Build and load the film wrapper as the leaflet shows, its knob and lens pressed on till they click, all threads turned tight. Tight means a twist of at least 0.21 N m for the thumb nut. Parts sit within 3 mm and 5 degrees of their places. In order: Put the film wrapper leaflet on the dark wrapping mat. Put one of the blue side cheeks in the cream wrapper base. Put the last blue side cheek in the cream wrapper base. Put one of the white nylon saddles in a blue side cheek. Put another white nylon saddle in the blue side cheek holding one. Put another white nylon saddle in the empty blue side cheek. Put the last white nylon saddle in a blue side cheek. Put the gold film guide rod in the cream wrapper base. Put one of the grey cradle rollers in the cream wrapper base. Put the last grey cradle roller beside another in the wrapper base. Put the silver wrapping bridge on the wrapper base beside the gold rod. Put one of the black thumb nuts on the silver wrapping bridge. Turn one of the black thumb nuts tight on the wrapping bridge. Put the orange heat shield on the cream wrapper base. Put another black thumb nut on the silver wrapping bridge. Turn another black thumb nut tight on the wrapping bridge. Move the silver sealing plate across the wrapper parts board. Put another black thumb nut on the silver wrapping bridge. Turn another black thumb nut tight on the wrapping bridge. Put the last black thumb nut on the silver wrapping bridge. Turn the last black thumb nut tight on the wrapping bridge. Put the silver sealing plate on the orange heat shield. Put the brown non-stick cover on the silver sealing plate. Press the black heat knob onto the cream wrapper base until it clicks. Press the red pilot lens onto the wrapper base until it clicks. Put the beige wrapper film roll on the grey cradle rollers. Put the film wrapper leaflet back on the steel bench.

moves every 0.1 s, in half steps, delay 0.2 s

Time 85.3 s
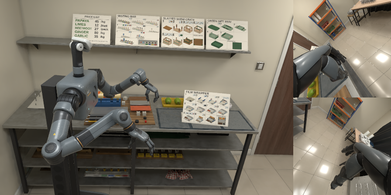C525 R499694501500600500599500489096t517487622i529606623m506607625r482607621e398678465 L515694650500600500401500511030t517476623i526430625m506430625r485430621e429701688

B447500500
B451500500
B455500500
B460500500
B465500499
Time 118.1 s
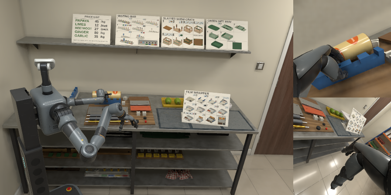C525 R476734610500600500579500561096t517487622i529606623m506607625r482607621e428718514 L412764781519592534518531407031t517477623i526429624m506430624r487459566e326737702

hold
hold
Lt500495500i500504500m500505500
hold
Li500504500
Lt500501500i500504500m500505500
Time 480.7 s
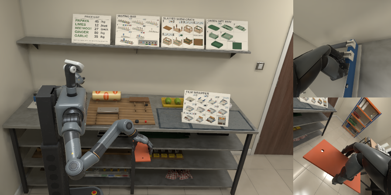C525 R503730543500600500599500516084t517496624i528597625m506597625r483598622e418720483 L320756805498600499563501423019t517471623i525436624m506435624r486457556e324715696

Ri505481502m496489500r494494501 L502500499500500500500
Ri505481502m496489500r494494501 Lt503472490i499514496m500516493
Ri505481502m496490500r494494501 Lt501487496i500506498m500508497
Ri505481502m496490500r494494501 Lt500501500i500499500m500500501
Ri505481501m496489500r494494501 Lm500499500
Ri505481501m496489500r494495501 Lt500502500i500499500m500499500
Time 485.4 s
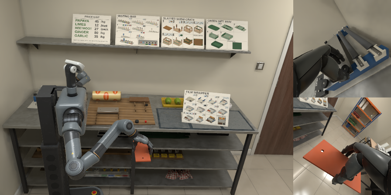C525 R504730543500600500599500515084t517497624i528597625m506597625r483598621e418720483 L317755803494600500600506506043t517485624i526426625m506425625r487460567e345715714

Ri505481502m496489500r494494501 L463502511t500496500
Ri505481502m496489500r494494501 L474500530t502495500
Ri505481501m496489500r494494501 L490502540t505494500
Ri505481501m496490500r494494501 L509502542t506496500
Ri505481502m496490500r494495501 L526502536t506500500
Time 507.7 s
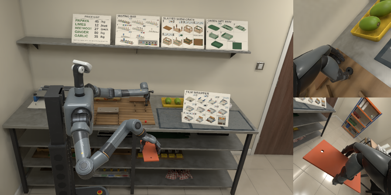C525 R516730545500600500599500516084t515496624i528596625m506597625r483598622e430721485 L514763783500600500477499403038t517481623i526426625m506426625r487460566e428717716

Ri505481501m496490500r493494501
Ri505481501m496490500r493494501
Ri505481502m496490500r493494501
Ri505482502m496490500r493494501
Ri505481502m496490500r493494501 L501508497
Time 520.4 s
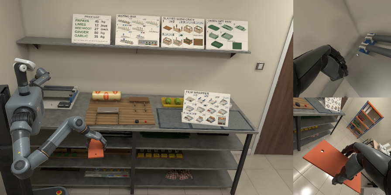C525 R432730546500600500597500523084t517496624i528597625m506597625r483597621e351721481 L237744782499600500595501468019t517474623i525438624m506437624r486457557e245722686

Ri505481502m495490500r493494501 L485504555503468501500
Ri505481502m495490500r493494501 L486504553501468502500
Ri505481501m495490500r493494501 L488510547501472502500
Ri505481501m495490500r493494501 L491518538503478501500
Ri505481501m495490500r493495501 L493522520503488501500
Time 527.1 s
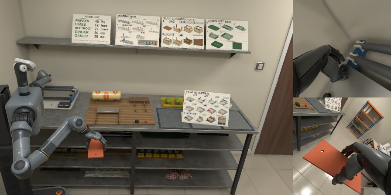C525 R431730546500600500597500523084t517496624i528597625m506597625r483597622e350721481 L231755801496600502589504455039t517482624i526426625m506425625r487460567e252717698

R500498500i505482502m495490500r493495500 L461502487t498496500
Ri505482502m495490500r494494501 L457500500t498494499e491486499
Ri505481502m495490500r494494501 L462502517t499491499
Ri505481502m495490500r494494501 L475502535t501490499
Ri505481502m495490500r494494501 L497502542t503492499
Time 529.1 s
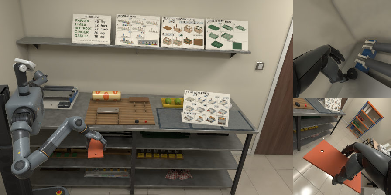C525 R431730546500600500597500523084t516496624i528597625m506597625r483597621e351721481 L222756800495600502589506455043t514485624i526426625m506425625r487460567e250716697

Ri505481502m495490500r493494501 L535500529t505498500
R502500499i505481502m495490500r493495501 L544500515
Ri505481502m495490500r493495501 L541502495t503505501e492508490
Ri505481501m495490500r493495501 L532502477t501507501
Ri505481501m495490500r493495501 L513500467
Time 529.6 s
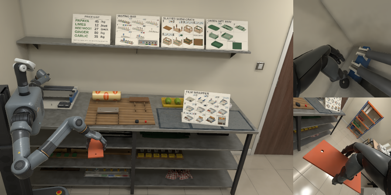C525 R431730546500600500597500523084t517496624i528597625m506597625r483597622e351721481 L226755808495600502589506455032t517475622i526426625m506425625r487460567e257713705

R498498501i505481501m495490500r493495501 L496500463t498505501
Ri505482502m495490500r493495501 L483500468
Ri505482502m495490500r493495500 L473500474t496501500
Ri505481502m495490500r493495500 L464500484t496498500
R498498501i505481502m495490500r493495500 L456502498t496495500
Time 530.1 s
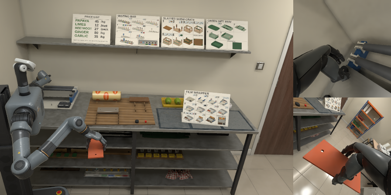C525 R432730546500600500597500522084t517496624i528597625m506597625r483597622e350721481 L230755801494600503589506455042t520484624i526426625m506425625r487460567e251716697

Ri505481502m495490500r493494501 L460502518t498492499
Ri505481502m495490500r494494501 L475500535t500491499
Ri505481501m495490500r494494501 L499500543t501493499
Ri505481501m495490500r494494501 L519500538t502496500
R501500497i505481501m495490500r494494501 L533498526t502499500
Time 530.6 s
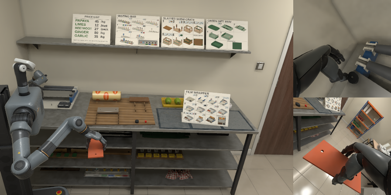C525 R431730546500600500597500523084t517496624i528597625m506597625r483597622e351721481 L220756802495600502589506455039t514481623i526426625m506425625r487460567e252714699

Ri505482502m495490500r493494501 L541500512t502503501
Ri505482502m495490500r493495501 L538500494t501505501
R499500498i505482502m495490500r493495501 L532502477t501508501
Ri505481502m495490500r493495501 L517504468t499509501
Ri505481502m495490500r493495501 L500502461t498509501e467512465
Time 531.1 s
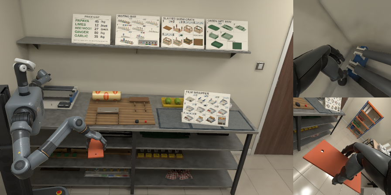C525 R431730546500600500597500523084t517496624i528597625m506597625r483597622e351721481 L228755808494600503589506455032t518474623i526426625m506425625r487460567e257713704

R500498500i505481502m495490500r493495501 L482500464t497507500
Ri505481501m495490500r493495501 L469500471t496504500
Ri505481501m495490500r493495500 L462502485
Ri505481501m495490500r493495500 L461502498t497496500
Ri505482502m495490500r493495500 L465502516t498493499
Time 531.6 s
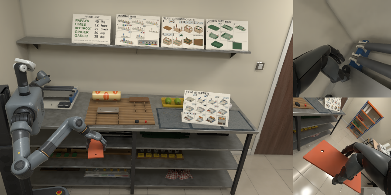C525 R432730546500600500597500522084t517496624i528597625m506597625r483597622e350721481 L228756800494600503589506455045t518488624i526426625m506425625r487460567e250717696

Ri505482502m495490500r493494501 L474500534t500491499
Ri505482502m495490500r494494501 L494500541t502490499
Ri505481502m495490500r494494501 L516500541t504492500
Ri505481502m495490500r493494501 L535500529t505495500
R502500499i505481502m495490500r493494501 L544500513t505499501
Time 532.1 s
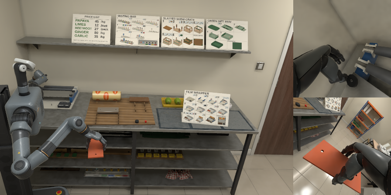C525 R431730546500600500597500523084t517496624i528597625m506597625r483597622e351721481 L220756804495600502589506455040t512482623i526426625m506425625r487460567e253713701

Ri505481501m495490500r493495501 L540500493t503503501
Ri505481501m495490500r493495501 L530502478t502505501
Ri505481501m495490500r493495501 L514500469t499505501
Ri505482502m495490500r493495501 L499500464t498506501
R499498503i505482502m495490500r493495501 L483500466t496505500
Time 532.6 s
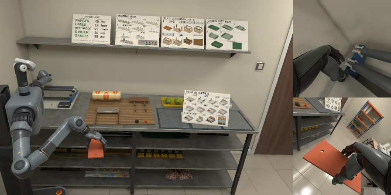C525 R432730546500600500597500523084t517496624i528597625m506597625r483597622e350721481 L230756806494600503589506455034t520476623i526426625m506425625r487460567e256715702

Ri505482502m495490500r493495501 L469500471e473500474
Ri505481502m495490500r493495500 L461502483t495500499
Ri505481502m495490500r493495500 L456502498t496496499
Ri505481502m495490500r493495500 L462502517t498493500
Ri505481501m495490500r493494501 L478500537t500492500
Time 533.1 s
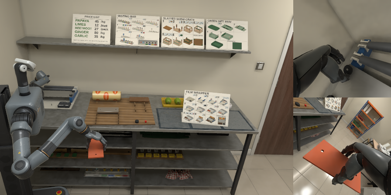C525 R432731546500600500597500522084t517496624i528597625m506597625r483597622e351721481 L227756799494600503589506455046t517488624i526426625m506425625r487460567e249717695

Ri505481501m495490500r494494501 L499500543t501496500
Ri505481501m495490500r494494501 L517500538t503497500
R501500497i505482502m495490500r494494501 L533498526t503500500
R500500496i505482502m495490500r494494501 L542498514t504502501
Ri505482502m495490500r493494501 L531500507t503506501
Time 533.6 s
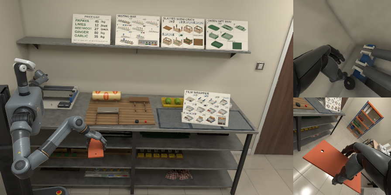C525 R431730547500600500597500523084t517496624i528597625m506597625r483597622e351721481 L221756806495600502589506455036t514478623i526426625m506425625r487460567e255712703

Ri505481502m495490500r493495501 Lt502508501
Ri505481502m495490500r493495501 Lt500506500
R498498501i505481502m495490500r493495501 L497500499t499502500
R499498503t503532501i505481501m495490500r493495501 L495500498t499500500
Ri505481501m495490500r493495501 Lt499499500
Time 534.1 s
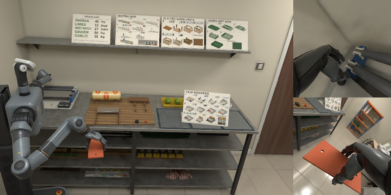C525 R432730546500600500597500522084t517496624i528597625m506597625r483597622e350721481 L228756809494600502589506455039t518482624i526426625m506425625r487460567e258713705

Ri505481501m495490500r493495501 L506500493
Ri505482502m495490500r493496500 L517500483t499498500
Rt502532501i505481502m495490500r493496500 L517500472
Ri505481502m495490500r493496500 L508500465t497502500
Ri505481502m495490500r493495501 L493500464
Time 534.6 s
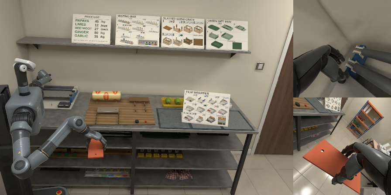C525 R432730546500600500597500522084t517496624i528597625m506597625r483597622e351721481 L229756807494600503589506455037t519479624i526426625m506425625r487460567e256714703

Rt501532501i505481502m495490500r494494501 L478500466t495502500
Ri505481501m495490499r494494501 L465500477t495499500
Ri505481501m495490499r493495501 L458502493t496496499e486488492
Ri505481502m495490500r493495501 L461502509t497494499
Ri505482502m495490500r493495501 L470502529t500494499
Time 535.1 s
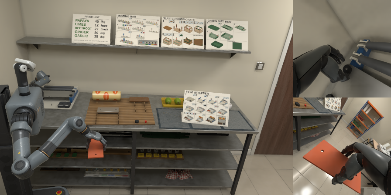C525 R432730546500600500597500522084t517496624i528597625m506597625r483597622e351721481 L227756799494600503589506455044t516486624i526426625m506425625r487460567e250718696

R501500502i505482502m495490500r493495500 L487500539t502496500
R502500499i505481501m495490500r493495500 L509500539t503499500
Ri505481501m495490500r493495501 L527498532
Ri505481501m495490500r494494501 L539498519t504503501
Ri505482502m495490500r494494501 L540500504t502505501
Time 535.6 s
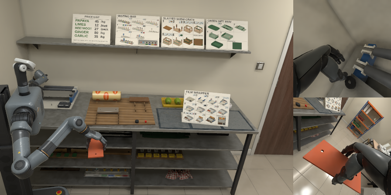C525 R432730546500600500597500523084t517496624i528597625m506597625r483597621e351721481 L221756806495600502589506455035t514478623i526426625m506425625r487460567e255713702

Ri505482502m495490500r493495501 L537504486t501508502
Ri505482502m495490500r493495501 L523502472t499507501
Ri505481502m495490500r493495501 L508500465t499506500
R498498501i505481502m495490500r493495501 L488498464t498504500
Ri505481501m495490500r493495500 L478500470
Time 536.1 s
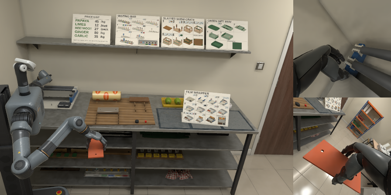C525 R432730546500600500597500522084t517496624i528597625m506597625r483597622e350721481 L231756805494600503589506455039t519481624i526426625m506425625r487460567e255715701

Ri505481501m495490500r493495500 L469502482t498499500
Ri505481501m495490500r493495500 L463500493t498497500
Ri505482502m495490500r494494501 L462500508t499494499
Ri505482502m495490500r494494501 L468502528t500491499
Ri505482502m495490500r494494501 L487502539t502491499
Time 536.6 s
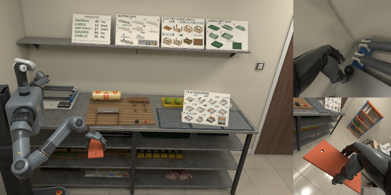C525 R432730546500600500597500522084t517496624i528597625m506597625r483597621e351721481 L225756799494600503589506455047t516490624i526426625m506425625r487460567e250717695

Ri505481502m495490500r494494501 L508500542
Rt501532501i505481502m495490500r494494501 L529500536t504496500
R501500497i505481501m495490500r494494501 L540498521t503500500
Ri505481501m495490500r494495501 L542500503t502502501
Ri505481501m495490500r494495501 L537500486t501506501e485512482
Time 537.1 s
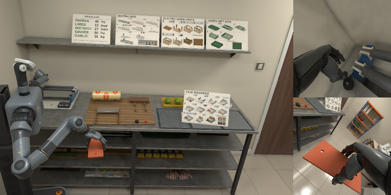C525 R431730547500600500597500523084t517496624i528597625m506597625r483597622e351721481 L223756807495600502589506455034t516476623i526426625m506425625r487460567e257713704

Ri505482502m495490500r494495501 L522500472t500506501
Ri505482502m495490500r493495501 L508500465t498507501
R501500502i505482502m495490500r493495501 L501502470499500496500
Ri505481502m495490500r493495501 L503504480494500490500t495505500
R500498500i505481501m495490500r493495501 L508504493493500488500t496502500
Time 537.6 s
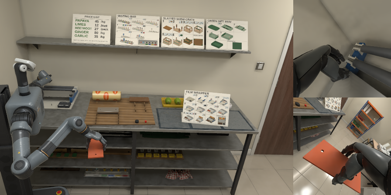C525 R431730546500600500597500522084t516496624i528597625m506597625r483597622e350721481 L231756804494600503589506455037t521479624i526426625m506425625r487460567e253716700

Ri505481501m495490500r493495500 L508502499t498500500
Ri505481501m495490500r493495500 Lt500498500
Ri505482502m495490500r493495500
Ri505482502m495490500r494494501 Lt501498500
Ri505482502m495490500r494494501
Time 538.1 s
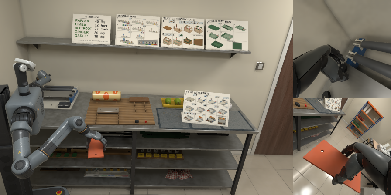C525 R432730547500600500597500523084t516496624i528597625m506597625r483597622e351721481 L232757801501600499589499455041t516483624i526426625m506425625r487460567e253717699

Ri505481502m495490500r494494501
Ri505481502m495490500r494494501 Lt500494500i500505500m500506500
Ri505481501m495490500r494494501
Ri505481501m495490500r494494501 Li500505500m500506500
R499500498i505481501m495490500r493495501 L501500502t500498500i500505500m500506500
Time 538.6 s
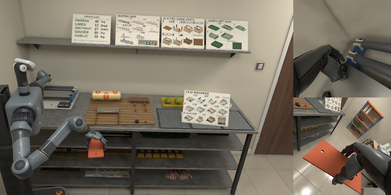C525 R432730546500600500597500523084t516496624i528597625m506597625r483597622e351721481 L232757801501600499589499455034t517479624i526428625m506428625r487460567e253717699

Rt502532501i505482502m495490500r493495501 L498500501t500500499i500505500m500506500
Ri505482502m495490500r493495501 Li500505500m500506500
Ri505482502m495490500r493495501 Li499505500m500506500
Ri505481502m495490500r493495501 Li500505500m500501499
Ri505481501m495490500r493495501 Li499505500
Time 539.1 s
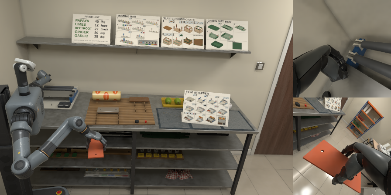C525 R432730546500600500597500523084t516496624i528597625m506597625r483598622e351721481 L232757801501600499589499455025t517478623i525436625m506437625r487460567e253717699

Ri505481501m495490500r493495501 Lt500499500i500501500m500502499
Ri505481501m495490500r493495500 Lt501488498i500505498m500508498r500500499
Ri505482502m495490500r493495500 Lt502479495i499510496m500512496r500500497
Ri505482502m495490500r493495500 Lt502478495i499511496
Ri505482502m495490500r493494501 Lm500511495r500500497
Ri505481502m495490500r494494501 Lr500500497
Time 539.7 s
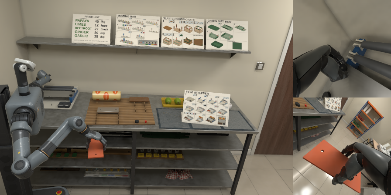C525 R432730546500600500597500523084t516496624i528597625m506597625r483597622e351721481 L232757801500600500589499455021t517477623i525439625m506439625r487460566e253717699

Ri505481501m495490500r494494501 Lr500500497
Ri505481501m495490500r493494501 Lt501480494r500500497
Ri505481501m495490500r493494501 L502500499500510500500
Ri505482502m495490500r493494501 L502500499500528500500r500500497
Ri505482502m495490500r493495501 L502500499500542500500t501478494i499511496m500512495
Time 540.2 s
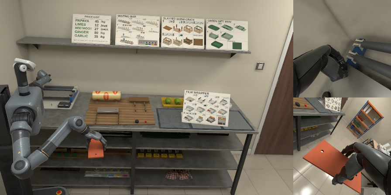C525 R432730546500600500597500523084t516496624i528597625m506597625r483597622e351721481 L232757801501600499590499455020t517476623i525439624m506439625r487460561e253717699

Ri505482502m495490500r493495501 L502500499499548498500t501475493i499513496m500514495r500499498
Rt503532501i505481502m495490500r493495501 L502500499499548498500t501473491i499515495m500515494r500499498
Ri505481501m495490500r493495501 L502500499500546500500t500471490i499516494m500515493e475492473
Ri505481501m495490500r493495501 L502500499500536500500r500499499
Ri505481501m495490500r493495500 L502500499500520500500r500498499
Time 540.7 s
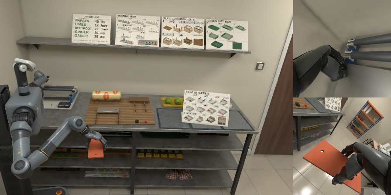C525 R432730546500600500597500523084t516496624i528597625m506597625r483598622e351721481 L232757801500600499568499427020t519475623i525439625m506439625r487459558e247717693

Ri505482502m495490500r493496500
Rt502532501i505482502m495490500r493496500
Ri505481502m495490500r494494501
Ri505481502m495490500r494494501 L499500498499510498500
Ri505481502m495490500r494494501 L499500498499528498500
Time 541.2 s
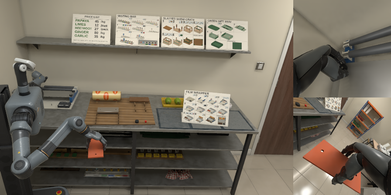C525 R432730546500600500597500523084t517496624i528597625m506597625r483597621e350721481 L232757801500600499555499417020t519475623i525439625m506439625r486457556e244716690

Rt501532501i505481501m495490500r494495501 L502500499500540500500
Ri505481501m495490500r494495501 L502500499500544500500t498471490
Ri505481501m495490500r494495501 L502500499500546500500
Ri505482502m495490500r493495501 L504500500499546498500t498472490m500512494
Ri505482502m495490500r493495501 L506500500499536498500e500500500
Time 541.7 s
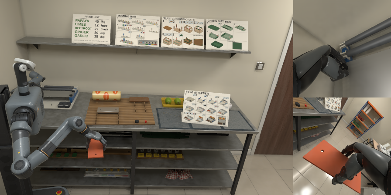C525 R431730546500600500597500523084t517496624i528597625m506597625r483597622e350721481 L232757801499600499533499406019t519475623i525437625m506441624r486457556e242715688

Ri505482502m495490500r493495501 L509500501500518500500
Ri505481502m495490500r493495500 Lt497473490i498520492m500510495
Ri505481502m495490500r493495500
R502500499i505481501m495490500r493495500
Ri505481501m495490500r494494501 Lt497486496i499510497m500505498
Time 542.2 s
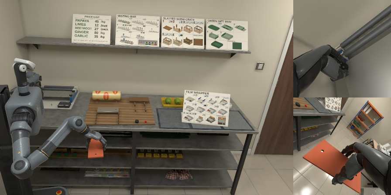C525 R431730546500600500597500523084t517496624i528597625m506597625r483597622e351721481 L232757801499600499511499401019t519475623i525436625m506442624r486457556e241714688

Ri505481501m495490500r494494501 Lt500499500i500500501m500501500
Ri505482502m495490500r494494501 Lt500501500i500499500m500499500
Ri505482502m495490500r494494501 Lt500501500i500498500m500498500
Ri505482502m495490500r494494501 Lt499502499i500498499m500498499
Ri505481502m495490500r494494501 Lt499503500i500498500m500497500
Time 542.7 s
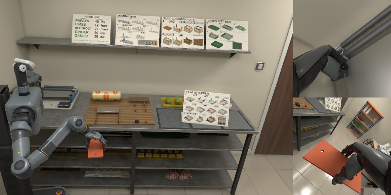C525 R431730546500600500597500523084t517496624i528597625m506597625r483597622e351721481 L232757801499600499511499401022t520476623i525435626m506441625r486457556e241714688

Ri505481501m495490500r494495501 Lt498508500i501491499m500485500r500502504
Ri505481501m495490500r494495501 Lt498506501m500483500r500501505
Ri505481501m495490500r493495501 L504498500t498502500i501494499m500484499r500501505
R501498502i505482502m495490500r493495501 L497500499t499498500i500498500m500496500r500501506
R498498501i505482502m495490500r493495501 Lm500502500
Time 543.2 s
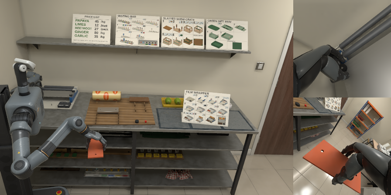C525 R431730546500600500597500522084t517496624i528597625m506597625r483597622e350721481 L233757801499600499509499400038t518482623i526427625m506429624r487458559e242714688

R499498503i505482502m495490500r493495500 L494502500m500504501r500501504
Ri505481502m495490500r493495500 L496500500t499499500
Ri505481501m495490500r493495500 Lr500501502
Ri505481501m495490500r494494501
R499500498i505481501m495490500r494494501 L503500501r500500501e507510502
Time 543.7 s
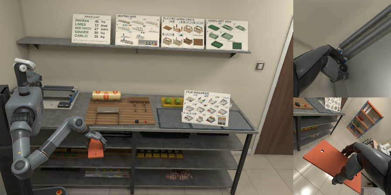C525 R432730546500600500597500522084t517496624i528597625m506597625r483597621e351721481 L233757801499600499509499400038t517481623i526426625m506426624r487459566e242714688

Ri505482502m495490500r494494501 Le517524506
Ri505482502m495490500r494494501 Le524532508
R500498500i505482502m495490500r494494501 Le527534509
Ri505481502m495490500r494494501
Ri505481501m495490500r494495501
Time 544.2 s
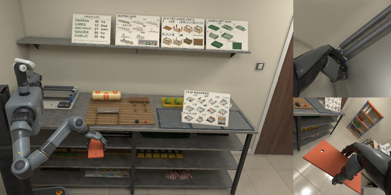C525 R432730546500600500597500523084t517496624i528597625m506597625r483597622e351721481 L233757801500600499510499400038t517480623i526425625m506426625r487460567e245718689

R497498499i505481501m495490500r494495501 Li500501500
Ri505481501m495490500r493495501
Ri505482502m495490500r493495501
Ri505482502m495490500r493495501
R512504504500504500500i505482502m495490500r493495500 L500488500
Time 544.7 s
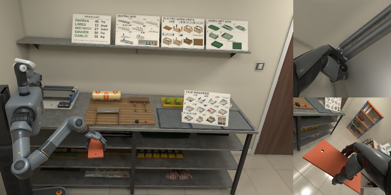C525 R431730546500600500597500523084t517496624i528597625m506597625r483597622e351721481 L233757801499600499510499400037t517480623i526426625m506426625r487460567e247721689

R527510509500512500500i505481502m495490500r493495500 L500468500
R546516514500522500500i505481501m495490500r493495500 L519452495500504500500
R566522520500530500500i505481501m495490500r494494501 L546444486500508500500
R582530524501536497500i505481501m495490500r494494501 L578458479500512500500
R590534527501540497500i505482502m495490500r494494501 L607478472500516500500
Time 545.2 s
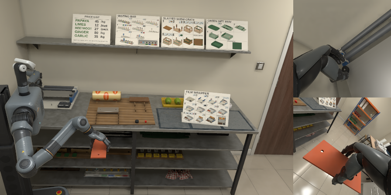C525 R439733548499600500599501511084t517496624i528597625m506597625r483597621e356720483 L235749800499600499508499400037t517480623i526426625m506426625r487460567e246719689

R585532527501540497500i505482502m495490500r494494501 L622492466497518499500
R574526525501534497500i505482502m495490500r494494501 L626496464497520499500
R552518518499524498500i505481502m495490500r494494501 L626496464499520498500
R534512510499516498500i505481501m495490500r494495501 L627496462499520498500
R517506504501508497500i505481501m495490500r494495501 L625494458497520499500
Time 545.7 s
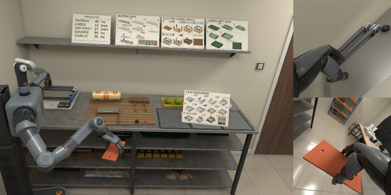C525 R461741555500600500597500477084t517496624i528597625m506597625r483597622e374722497 L265744791499600500492500400037t517480623i526426625m506426625r487460567e246725685

Ri505481501m495490500r493495501 L624494454497522499500
Ri505482502m495490500r493495501 L622494451499522498500
R500498500i505482502m495490500r493495501 L619494448499522498500
Ri505482502m495490500r493495500 L617494442497524499500
Ri505481502m495490500r493495500 L615492438497524499500
